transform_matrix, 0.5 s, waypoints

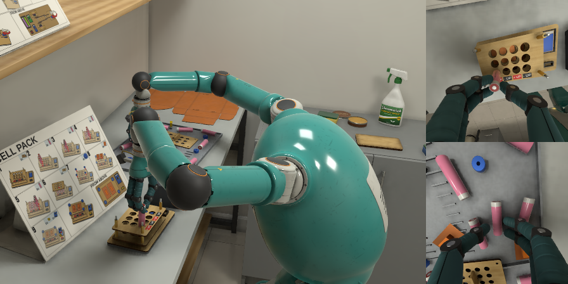R 608 -270 36, 1 1 -100, 96 -29 0, 22, tips 0 -20 146, 12 19 147, -12 19 146. L 416 277 120, 0 7 -100, -33 -94 -7, 8, tips 0 12 145, 12 -14 146, -12 -13 146. Base. Camera 28 1426 858, 17 -90 -41, -98 -21 6
right matrix: 0.288 0.958 0.006 0.608 0.957 -0.288 0.008 -0.270 0.009 0.003 -1.000 0.036; gripper: 0.022; thumb: 0.000 -0.020 0.146; index: 0.012 0.019 0.147; middle: -0.012 0.019 0.146
left matrix: 0.943 -0.333 -0.005 0.416 -0.332 -0.941 0.072 0.277 -0.028 -0.066 -0.997 0.120; gripper: 0.008; thumb: 0.000 0.012 0.145; index: 0.012 -0.014 0.146; middle: -0.012 -0.013 0.146
base: 0.000 0.000 0.000

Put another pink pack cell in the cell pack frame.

right matrix: 0.288 0.958 0.019 0.608 0.958 -0.288 0.011 -0.270 0.016 0.015 -1.000 0.020; gripper: 0.023; thumb: 0.000 -0.021 0.146; middle: -0.012 0.019 0.147
left matrix: 0.943 -0.333 -0.004 0.416 -0.332 -0.941 0.072 0.277 -0.027 -0.066 -0.997 0.114; gripper: 0.000; thumb: 0.000 0.002 0.141; index: 0.012 -0.005 0.143; middle: -0.012 -0.006 0.144
